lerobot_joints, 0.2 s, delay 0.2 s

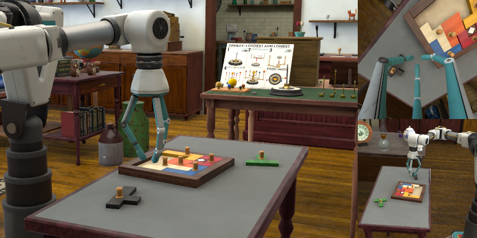R joints 80 60 -73 128 86 -97 54, 498 -236 873, 1 2 -100, 98 21 1, 24, tips 0 -18 199, 16 10 199, -16 9 199. Torso joints 282. Base. Camera 872 -1248 1166, -29 94 -19, 96 29 0
{"j1.pos": 80.0, "j2.pos": 60.2, "j3.pos": -72.9, "j4.pos": 128.1, "j5.pos": 85.9, "j6.pos": -96.5, "j7.pos": 54.2, "grip.pos": 13, "thumb_x.pos": 0.0, "thumb_y.pos": -17.8, "thumb_z.pos": 199.1, "index_x.pos": 15.9, "index_y.pos": 9.5, "index_z.pos": 199.3, "middle_x.pos": -15.6, "middle_y.pos": 9.1, "middle_z.pos": 199.2, "t1.pos": 282.3, "forward.pos": 0.0, "left.pos": 0.0, "turn_left.pos": 0.0}

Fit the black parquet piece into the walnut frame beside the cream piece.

{"j1.pos": 76.9, "j2.pos": 73.5, "j3.pos": -71.7, "j4.pos": 129.2, "j5.pos": 86.1, "j6.pos": -93.5, "j7.pos": 42.5, "grip.pos": 14, "thumb_x.pos": 0.0, "thumb_y.pos": -17.9, "thumb_z.pos": 199.0, "index_x.pos": 16.0, "index_y.pos": 9.6, "index_z.pos": 199.2, "middle_x.pos": -15.1, "middle_y.pos": 9.3, "middle_z.pos": 199.1, "t1.pos": 282.4, "forward.pos": -0.2, "left.pos": 0.0, "turn_left.pos": 0.0}
